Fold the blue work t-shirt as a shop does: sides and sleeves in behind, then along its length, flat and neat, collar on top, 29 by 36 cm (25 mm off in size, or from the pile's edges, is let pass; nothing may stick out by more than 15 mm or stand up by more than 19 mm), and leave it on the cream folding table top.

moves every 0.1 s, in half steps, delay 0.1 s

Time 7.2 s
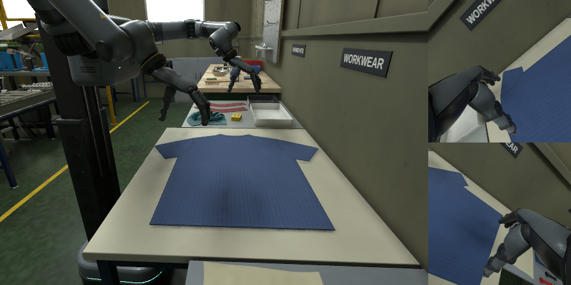C522 R478542405500600500599500489096t517487622i529606624m506607625r482607621e385440407 L529544509500600499401500511096t517513622i529394623m506393625r482393621e472482595

hold
R500500502
R506502507500496498500
R514504515501492496500
R523508525504490493500
R531510534504486491500
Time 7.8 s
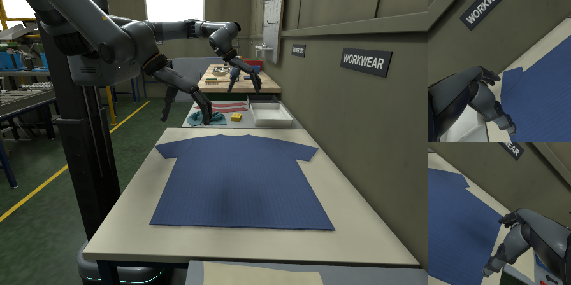C522 R480543406501600500600499492096t517487622i529606624m506607625r482607621e386441406 L529544509500600499401500511096t517513622i529394623m506393625r482393621e472482595

R538512540505484486500
R544510545504484483500
R546508545504484481500
R547506540503486479500e506564455
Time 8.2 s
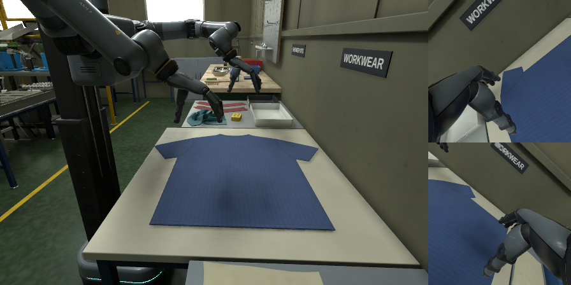C522 R488545415511599504599489504096t517487622i529606623m506607625r482607621e389449399 L529544509500600500401500511096t517513622i529394623m506393625r482393621e472482595

R547506532503490477500e499580455
R544506520501496477500e496590456
R540506505499502480500
R534510486496506482500e484602467
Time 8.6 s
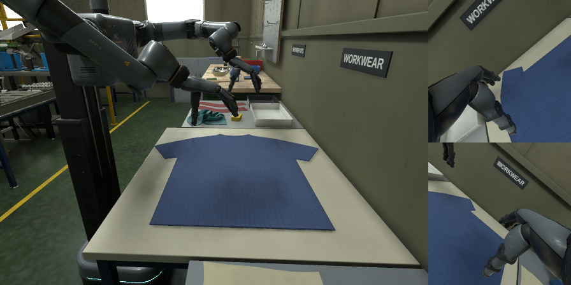C522 R499546422526596508596473511096t517487622i529606623m506607625r482607621e390464390 L529544509500600499401500511096t517513622i529394623m506393625r482393621e472483595

R522516470495510489500e471608474
R508522455495514495500e466608486
R490532441492518502500e457604492
R473542432492518508500e446602505
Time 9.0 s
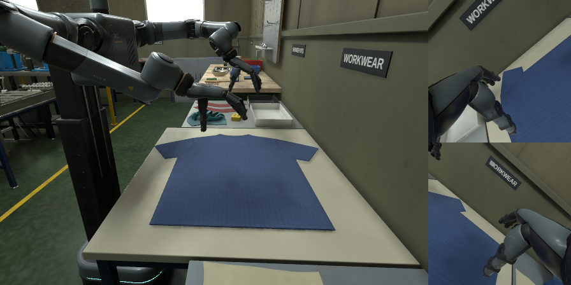C522 R505549416534594503594466505096t517487622i529606623m506607625r482607621e384486384 L529544509500600499401500511096t517513622i529394623m506393625r482393621e472482595

R456550430493516514500e440596515
R442556432496512517500e440584523
R433558434497508521500e439574529
R424558440499506523500e439568535
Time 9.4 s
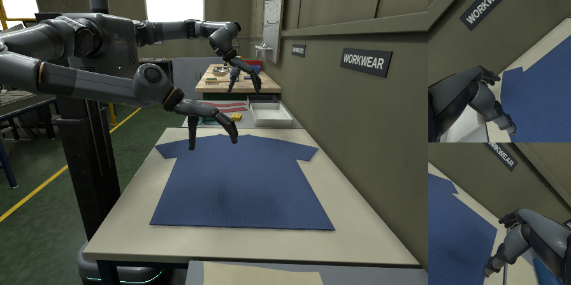C522 R496560400526597495597474495096t517487622i529606623m506607625r482607621e372506387 L529544509500600499401500511096t517513622i529394623m506393625r482393621e472482595

R418556452501504520500e442562541
R419552462503500520500e446550540
R423544469504498518500e454538538
R431536478504496516500e459528535
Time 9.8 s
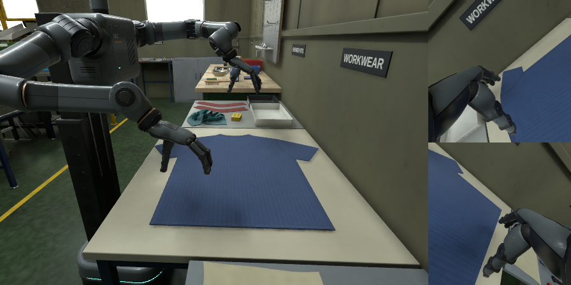C522 R477573389510599496599490492096t517487622i529606623m506607625r482607621e359520396 L529544509500600499401500511096t517513622i529394623m506393625r482393621e472483595

R440530483503496512500e468522530
R454522488504498509500e475516525
R468514493503498505500e484510518
R483508496501498504500e492506510
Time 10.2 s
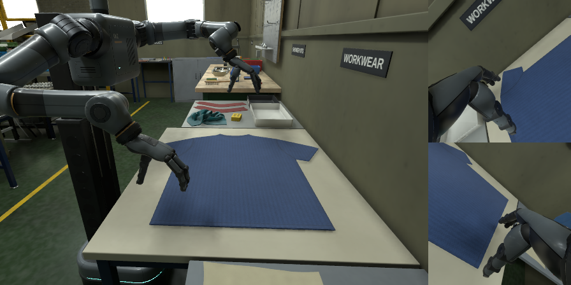C522 R464579385502600499600498494096t517487622i529606623m506607625r482607621e351525403 L529544509500600499401500511096t517513622i529394623m506393625r482393621e472482595

R494504499e499502502
hold
hold
R500502500t500502501i500498501m500497500r500497500 L488514501t500498501i500502501m500503500r500503500
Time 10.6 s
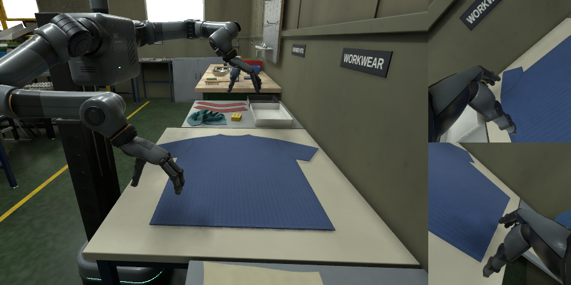C522 R461581384500600500600500495096t517487622i529606623m506607625r482607621e350526404 L529544509500600500401500511096t517513622i529394623m506393625r482393621e472482595

R500506500t500508502i499492501m500492500r501492500 L475528500500502500500t500492502i499508501m500508500r501508500
R500508500t500511501i499489501m500488500r501488500 L467538500t500489501i499511501m500512500r501512500
R500510500t500511501i499489500m500488500r501488500 L461540501500502500500t500489501i499511500m500512500r501512500
R500512500t500512500i499489500m500488500r501488500 L453544501500504500500t500488500i499511500m500512500r501512500
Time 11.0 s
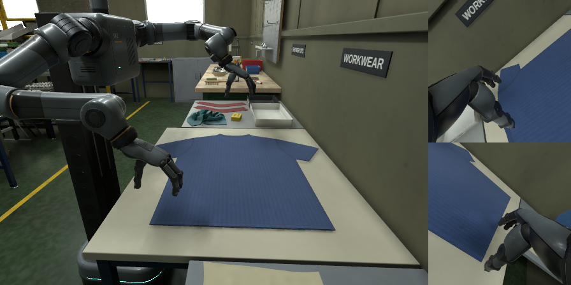C522 R461582384500600500600500495083t517497624i528596625m506597625r483597621e350526404 L523550509500600500401500512083t517503624i528404625m506403625r483403621e472484596

R500512500t500512500i499488500m500488500r501488500 L444548499500504500500t500488500i499512500m500512500r501512500
R500512500t500512500i499488500m500488500r501488500 L436550499500504500500t500489500i499512500m500512500r501512500
R500514500t500511500i499489500m500488500r501489500 L430550500t500489500i499511500m500512500r501511500
R500516500t500503500i500498500m500499500r500495500 L424552502500504500500t500497500i500501500m500501500r500505500
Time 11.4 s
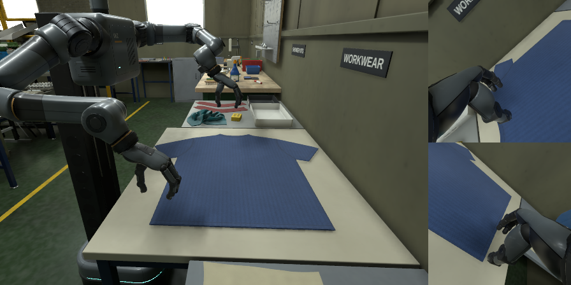C522 R461585384500600500600500495054t517511624i527581625m506582625r484582621e351527405 L511561509500600499401500515055t517490624i527419625m506418625r484418621e471487599

R498516500t500512498i500494499m500497499r500496500 L418550501t500488498i500506499m500503499r500504500
R498514500t500501500i500498500m500497500 L412550501500504502500t500499500i500503500m500503500
R500516500i500499500m500499500 L408550502502504501500i500501500m500501500
R500516500t500509499i499493500m500496500 L406550502502504500500t501490499i499507500m500504500
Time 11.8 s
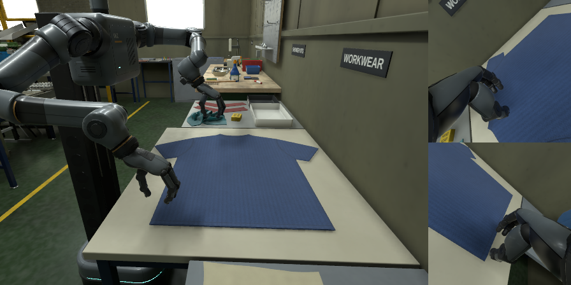C522 R461588384500600500600500495042t517518623i526576624m506577624r485576621e351528405 L492572510500600499402500517042t517482623i526424624m506423624r485423621e470492600

R500516500t500501500i500499500m500499500 L405548500500504500500t500499500i500501500m500501500
R500516500t500507499i500496499m500497499 L405546500500504500500t500493499i500504499m500503499
R500516502t500495500i500503500m500501500 L406544502500504500500t499505500i500497500m500499500
R500516500m500501500 L410542501500506502500m500499500
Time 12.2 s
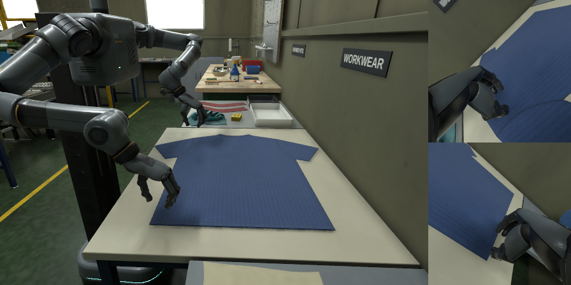C522 R461592384500600500600500495035t517522623i526573624m506575624r485576621e352529406 L472582510501600500402501520035t517478623i526427624m506425624r485424621e470501597

R500516500t500496501m500501501 L414540502
R500516500 L422536500502504500500
R500516500i500501500 L428534501500504500500i500499500e510526454
R500516500 L436532501500504500500e518506440
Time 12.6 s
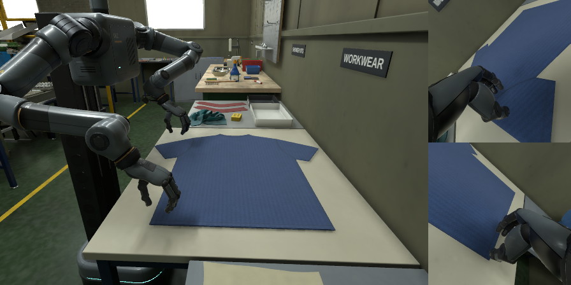C522 R461596384500600500600500495041t517518624i526575624m506576625r485576621e352531406 L453591511500600500403500523041t517482623i526425625m506424624r485424621e470511592

R500514500 L447528501502504500500e517504434
R500512500 L455526501e512506439
R500512500 L461524501e510506446
R500512500 L469520501e506502449
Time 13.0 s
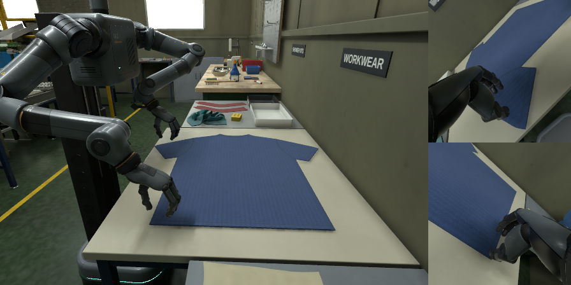C522 R461599384500600500600500495042t517518624i526576624m506576625r485576621e353532407 L442597511500600500403500526042t517482623i526424625m506424624r485424621e474513579

R500512500 L477518499e505500453
R500508500 L483516498e502502465
R500508500 L487512499e500502475
L494506501e501498485
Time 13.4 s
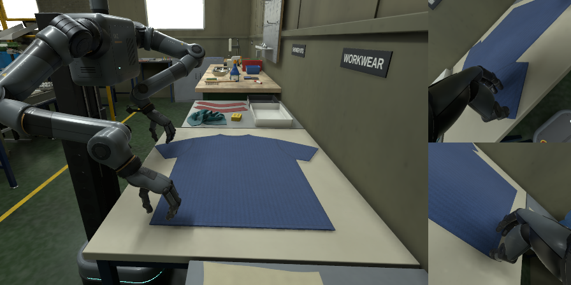C522 R461601384500600500600500495042t517518624i526576624m506576625r485576621e353533407 L437601511500600500403500525042t517482623i526424625m506424624r485424621e474513569

L498502500
hold
hold
R500504502 L500504502e501496494
R500510502 L502510501e503492487
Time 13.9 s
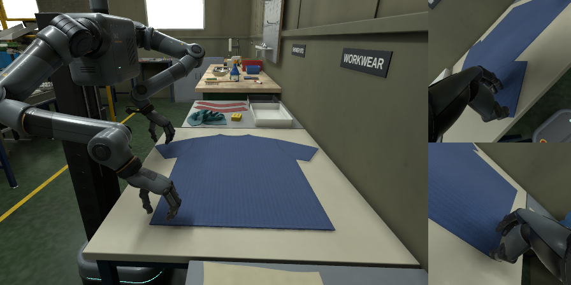C522 R461601384500600500600500495042t517518624i526576624m506576625r485576621e353533407 L437601511500600500403500526042t517482623i526424625m506424624r485424621e474513567

R502512501 L502512501e502494483
R502510501 L502510501e503494485
R502510501 L502510501e502492483
R502510501 L502510501e502492483
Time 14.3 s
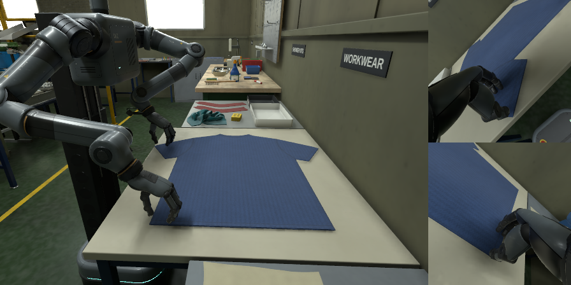C522 R462604385500600500600500495042t517518624i526576624m506576625r485576621e354534408 L437604511500600500403500526042t517482623i526424625m506424624r485424621e475512564

L500506502e502494489
R500502500
hold
hold
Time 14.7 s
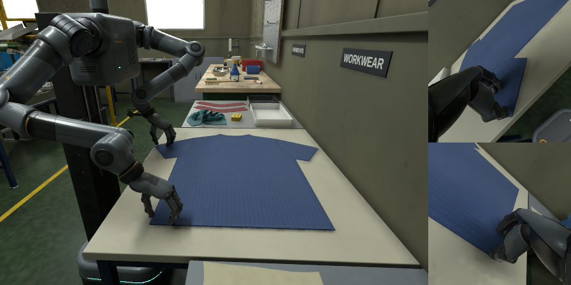C522 R462605385500600500600500495042t517518624i526576624m506576625r485576621e355535408 L437605511500600500403500526042t517482623i526424625m506424624r485424621e475511561

R500504500 L500504500e500498492
R500506500 L502508500e501496485
R500504500 Le502496489
hold
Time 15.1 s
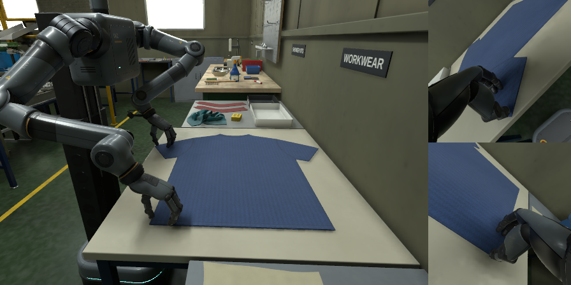C522 R462606385500600500600500495042t517518624i526576624m506576625r485576621e355535408 L437606511500600500403500525042t517482623i526424625m506424624r485424621e475510560

hold
hold
R500504500 L500502500e500496492
R500506500 L500506500e500492482
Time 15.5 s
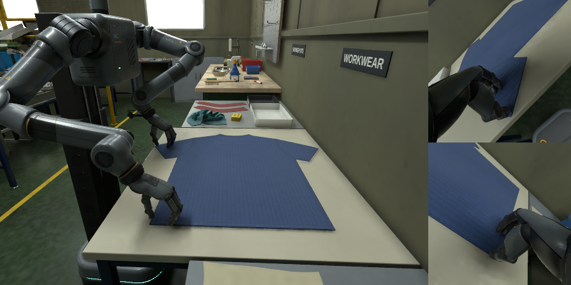C522 R462606385500600500600500495042t517518624i526576624m506576625r485576621e355536408 L437606511500600500403500525042t517482623i526424624m506424624r485424621e475510559

R500504500 Le499496488
Lt500500501
Lm500500501
hold
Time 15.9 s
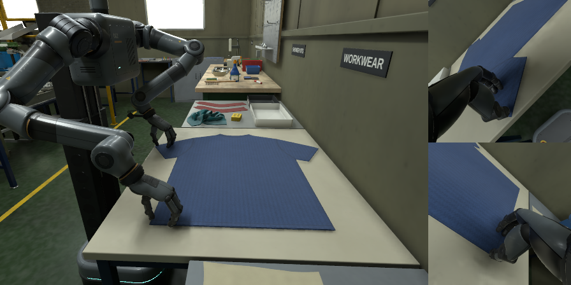C522 R462607385500600500600500495042t517518624i526576624m506576625r485576621e355536408 L437607511500600500403500526042t516482623i526424624m506424624r485424621e475509557

Rt500504500i500498500m500497500r500497500 Lt500497500i500502500m500502500r500503500
R502504500t500506500i500496500m500495500r500495500 L502504500t500495500i500504500m500505500r500505500
R506504501i500496500m500495500r500495500 L504506499t500494500r500505500
R506504501t500505500i500496500m500495500r500495500 L506506499i500504500m500505500r500505500
R506504501t500505500i500496500m500495500r500495500 L506506501500500500500t501495500i500504500m500505500r500505500
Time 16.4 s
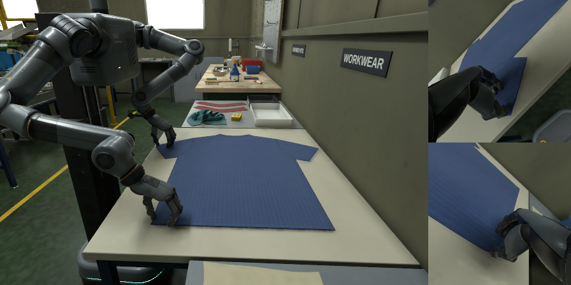C522 R463607385500600500600500495033t517523624i526573624m506572625r485572621e356536408 L438606511500600500403500526035t516479624i526427624m506428624r485428621e475509557

R506504501t500505500i500496500m500495500r500495500 L506506501t501495499i500504500m500505500r500505500
R506504499t500505500i500496500m500495500r500495500 L506506501t501494499i500504500m500505500r500505500
R504504499t500505499i500496500m500495500r500495500 L508506498i500504500m500505500r500505500
R504504501t500505499i500496500m500495500r500494500 L508506500t500497500i500504500m500505500r500505500
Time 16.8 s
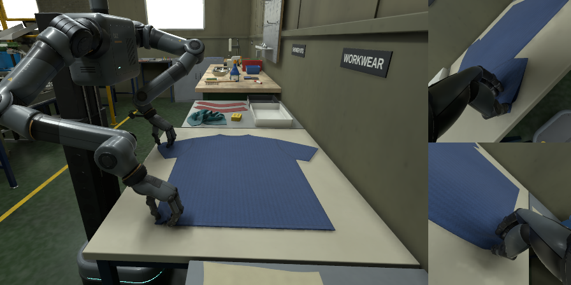C522 R464607385500600500600500495022t517528624i525568624m506566624r486566621e357537408 L439607511500600500403500526026t517474623i525432624m506433624r486434621e476508557

R506504501t500505500i500496500m500495500r500494500 L508506500t500497500i500503500m500504500r500505500
R506504501i500496500m500495500r501494500 L506506501i500503500m500504500r500505500
R506502501t500503500i500496500m500495500r501494500 L506506501t500497500i500503500m500504500r500505500
R506502499t500505500i500496500m500495500r501494500 L508506500t500496500m500504500r500506500
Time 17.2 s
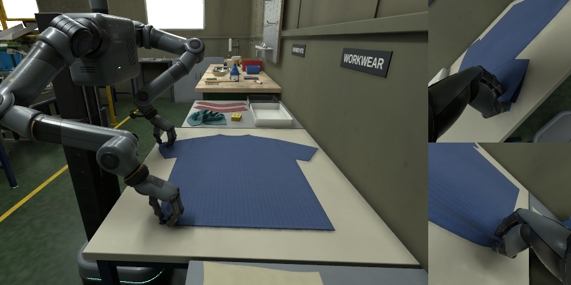C522 R465607385500600500600500495012t517533624i525562624m506560624r486559621e358537408 L440607510500600500403500526018t517472623i525437624m506438624r486440621e476507558

Rt500505500i500496500m500495500r501494500 Li500503500m500504500r500506500
R500504500t500505500i500496500m500495500r501494500 Lt500496501i500502501m500504501r501506500
Rt500506499i500496500m500495500r500494499 Lt500496500i500502501m500504500r501506500
Rt500507499i500496500m500495500 Lt501495500i500503500m500505500r500505500
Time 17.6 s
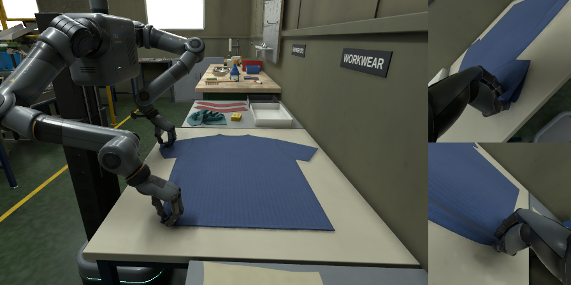C522 R466607385500600500600500495004t517536624i524558624m506555625r487551622e359537407 L441607510500600500403500526010t516469624i525440624m506443624r487447621e476507558

Rt500507499i500495500m500495500 Lt501494500i500505500m500505500
Rt500502499i499495500m500499500 Lt500494500m500505500
Ri499493499m500500499 Lt500494500i500504500m500505500
Ri499493499 Lt500493500i500505500m500505500
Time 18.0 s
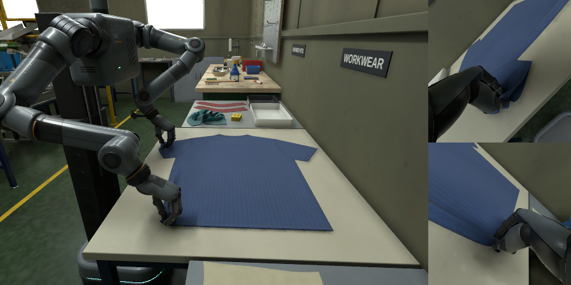C522 R466607385500600500600500495001t517536625i524555625m506553625r487547621e359537407 L441606510500600500403500526001t517464624i524445625m506448625r487452621e476507558

Rt501511497i500495498m500497499 Lt500498499i500505500m500501499
Rt502522493i499490496m500493498 Li499506499
Rt504532487i499485493m500490496 Lt501487496i500505498m500505498
Rt505534485i499482492m500490495 Lt503476492i499510495m500508497
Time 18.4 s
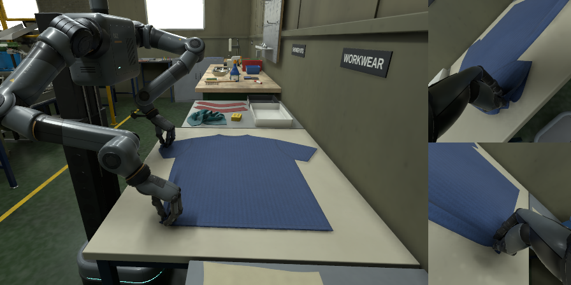C522 R466607385500600500600500495000t516536624i524553625m506553625r487547621e359537407 L441606510500600500403500526000t516464624i524448625m506449625r487452621e476507558

Lt504466486i499516492m500511495
Lt505465484i499517491m500512494
hold
hold
Li499517492
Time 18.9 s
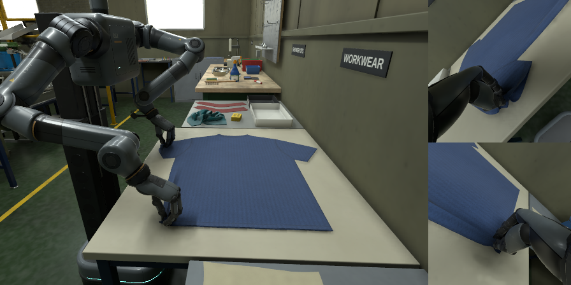C522 R466607385500600500600500495000t516537624i524553625m506553625r487547621e359537407 L441606510500600500403500526000t516461624i524448625m506449625r487452621e476507558

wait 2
R502494500500500502500 L506484501500500502500
R502484500501500506500 L510462500499500506500
R504480499501500506500 L514452499499500506500
R506480501499500506500 L515454501499500506500
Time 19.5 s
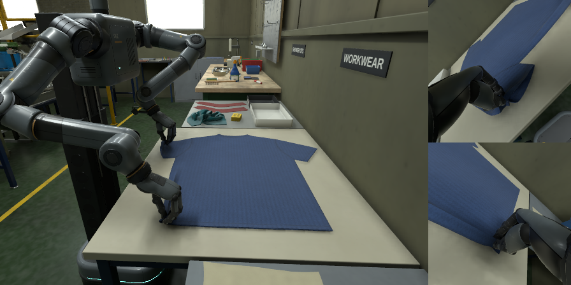C522 R466605385498600500600502495000t516537624i524553625m506553625r487547621e359537407 L442601510498600500403498526000t516460624i524448625m506449626r487452621e477503559

R504480501499500506500 L516456500499500506500
R506482501499500506500 L520458499501500506500
R508482498499500506500 L524458498501500506500
R508484498501500506500 L526458498499500506500e499456537
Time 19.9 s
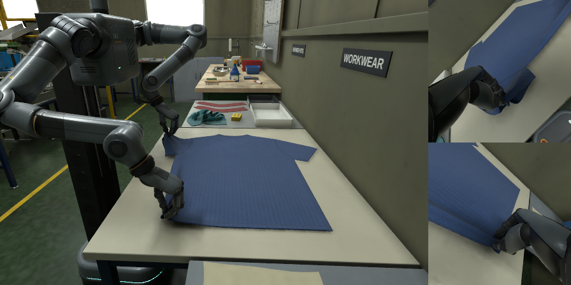C522 R468601385493600500600507495000t516537624i524553625m506553625r487547621e361535404 L446591510493600501404494526000t516460624i524448625m506449626r487452621e479492564

R506484501501500506500 L528460497499500506500e497454538
R508482500499500504500 L529462499499500506500e493456532
R510484500499500504500m500489495 L531464501501500506500
R508488500501500506500 L533466498501500506500
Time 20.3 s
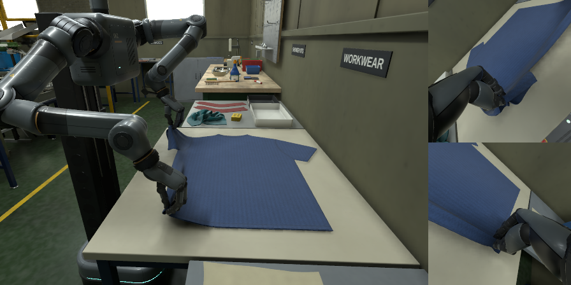C522 R469597385489599500599511495000t516537624i524553625m506553625r487547621e363534402 L452583510489599501404489526000t516460624i524448625m506449626r487452621e478481572

R510488500501500506500t504534484 L536468497499500506500
R510486500499500506500i499482491 L539470499499500506500
R510488500499500506500 L539472499499500506500
R510488500499500506500 L539472499499500506500
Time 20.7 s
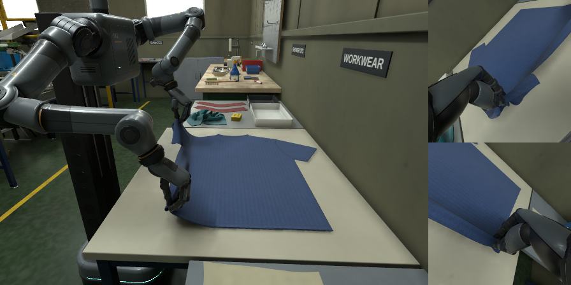C522 R471594384485599501599516495000t516537624i524553625m506553626r487547621e367532400 L460576509484599501405485526000t516460624i524448625m506448626r487452621e476472579

R512490499499500506500 L541476498
R512492499501500506500 L543478498501500504500
R512492499501500506500 L545482497499500506500
R512492499 L545484497499500506500
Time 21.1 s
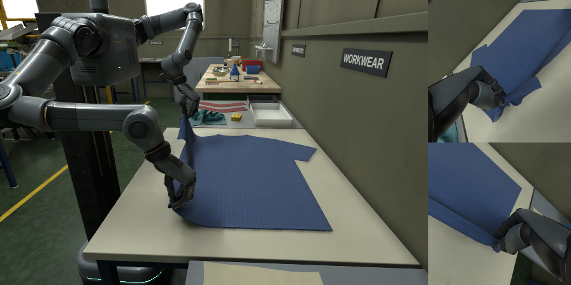C522 R474592384480598501598520495000t516538624i524554625m506553626r487547621e371532398 L469570509481598501405481526000t516460624i524448625m506449626r487452621e473467585

R512492499499500504500 L545486499499500506500
R513494501499500506500 L545488499499500506500
R513496501499500506500 L545494499501500506500
R512498499501500506500 L543496498501500506500
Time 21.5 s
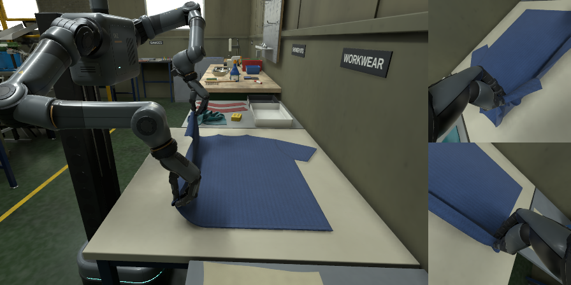C522 R476591384476597501597524495000t516538624i524554625m506553626r487547621e375531396 L479568508476597501406477526000t516460624i524448625m506448626r487452621e471465588

R508498498 L527498500
R502498500
hold
hold
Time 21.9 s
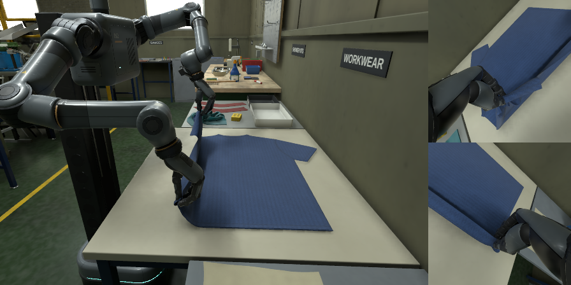C522 R478591384474597502596526495000t516538624i524554625m506553626r487547621e378531396 L484567508474597502407474526000t516460624i524448625m506448626r487452621e471466589

hold
hold
hold
hold
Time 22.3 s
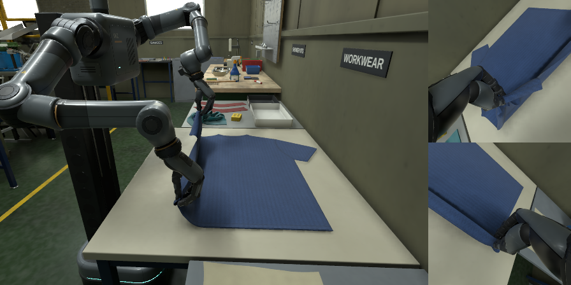C522 R478591384474597502596526495000t516538624i524554625m506553626r487547621e378531396 L484567508474597502407475526000t516460624i524448625m506448626r487452621e471466589

hold
hold
hold
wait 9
R506500499499500502500 L520500499500500502500
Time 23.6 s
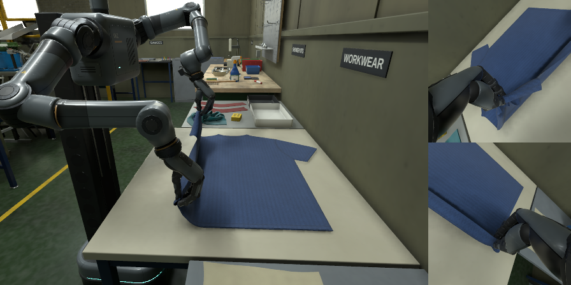C522 R478591384474597502596526495000t516538624i524554625m506553626r487547621e378531396 L484567508474597502407475526000t516460624i524448625m506448626r487452621e471466589

R510500500499500504500 L541502498499500504500
R515500501501500506500 L549504498499500506500
R515502501501500506500 L547508499499500506500
R514502499499500506500 L545510497499500504500
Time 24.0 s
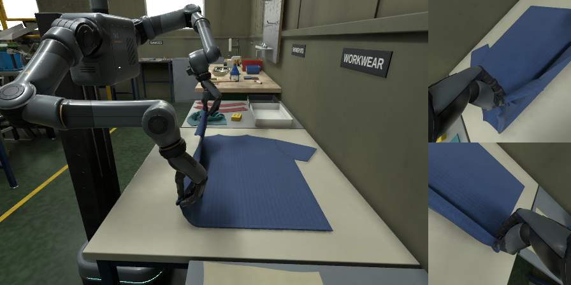C522 R480591384471596502596529495000t516538624i524554625m506553626r487547621e381531395 L492568508471596502408471526000t516460624i524448625m506448626r487452621e472468589

R512502499499500506500 L543512498501498504500
R510504500499500506500 L543514498501500506500
R512506499 L543518498499500506500
R512508499501500504500 L543520500499500504500
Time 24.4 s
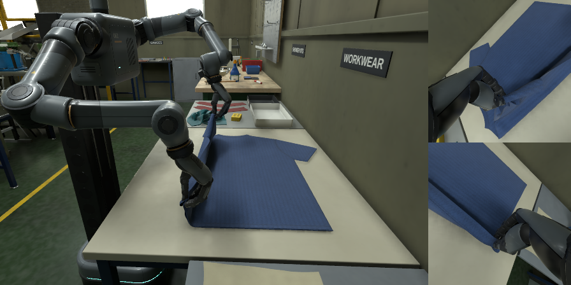C522 R482592384467594502594533495000t516538624i524554625m506553626r487547621e386531395 L501571507466594502409467526000t516460624i524448625m506448626r487452621e474473588

R510508500501500506500 L539522501499500504500
R511508502499500506500 L537524499499500504500
R510508500499500506500 L537528499501500504500
R510510500499500506500 L535530500501500506500
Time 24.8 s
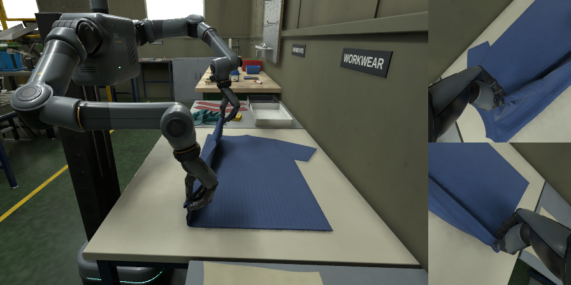C522 R485593384463593502593537495000t516538624i524554625m506553626r487547621e391532395 L510576506463593502411463526000t516460624i524448625m506448626r487452621e475479586

R510512500501500506500 L534532498499500506500
R509512502501500506500 L533534498499500504500
R508512500499500504500 L529536499501500504500
R508514500499500504500 L527536500501498504500
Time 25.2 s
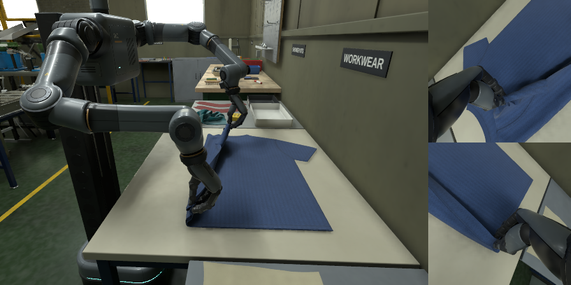C522 R487596384458591502591542495000t516538624i524554625m506553626r487547621e396532396 L517583506458591502412459526000t516460624i524448625m506448626r487452621e477487581

R506514499501500504500 L525534500499498504500
L515522501
R500502502500500502500
hold
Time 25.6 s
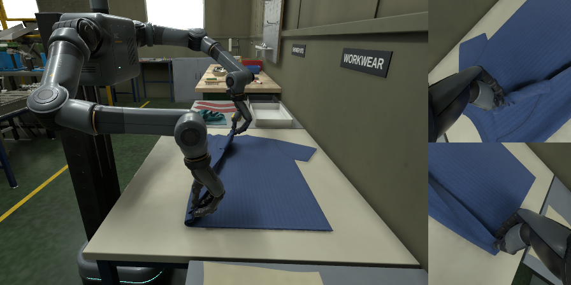C522 R488598384456590503590544495000t516538624i524553625m506553626r487547621e399533397 L521589506455590502414456525000t516460624i524448625m506448626r487452621e477495578

hold
hold
hold
hold
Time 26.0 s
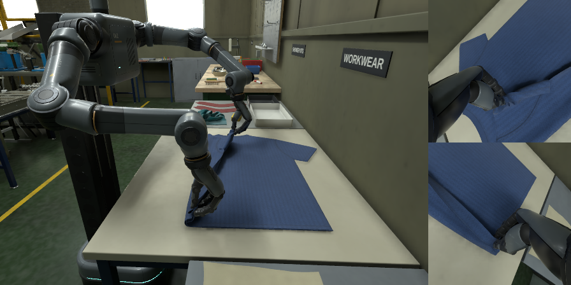C522 R488598384456590503590544495000t516538624i524553625m506553626r487547621e400533397 L521589506456590502413457525000t516460624i524448625m506448626r487452621e477495578

L500500500
hold
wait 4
R502504500499500502500 L500510500500500502500
R506508499499500506500 L500520500
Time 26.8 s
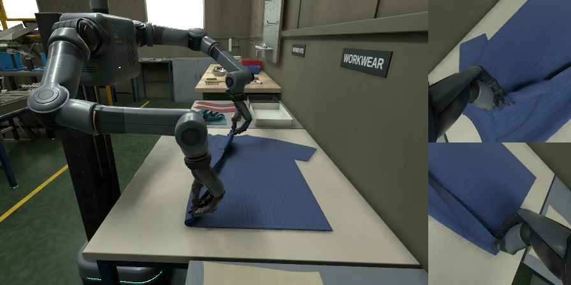C522 R488598384456590503589544495000t516538624i524553625m506553626r487547621e400533397 L521589506456590502413457525000t516460624i524448625m506448626r487452621e477495578

R510510500500498508500 L502526500501500504500
R508510500500498508500 L504526501
R508508500499500506500 L502524500500500502500
R508508500501500506500 L500524500500502502500
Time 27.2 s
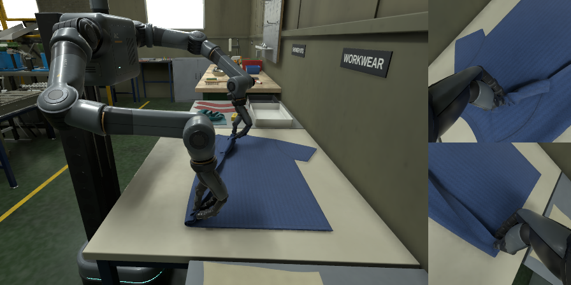C522 R489600384450587502587550496000t516538624i524553625m506553626r487547621e404533398 L522595506454589502414454525000t516460624i524448625m506448626r487452621e477499576

R506510501501500506500 L500524500499500504500
R506510501499500506500 L500526500
R508510500499500506500 L502526501500500502500
R508508498499500506500 L502522500500500502500
